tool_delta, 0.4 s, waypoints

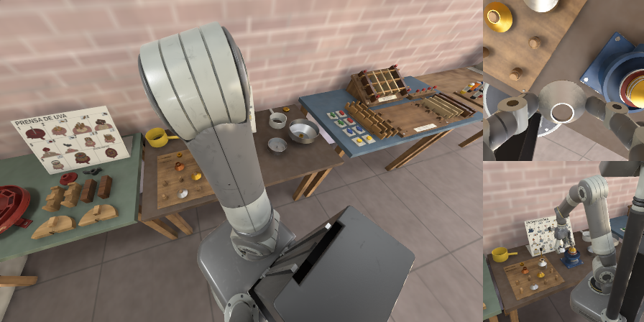R -99 597 511, 1 100 2, 66 -3 75, 50, tips 0 -39 176, 30 99 175, 0 34 178, -30 96 176. Base. Camera 792, 0 80 59, 100 0 0

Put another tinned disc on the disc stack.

R484626482500499515486t500506499i500500500m500491498 B500500500
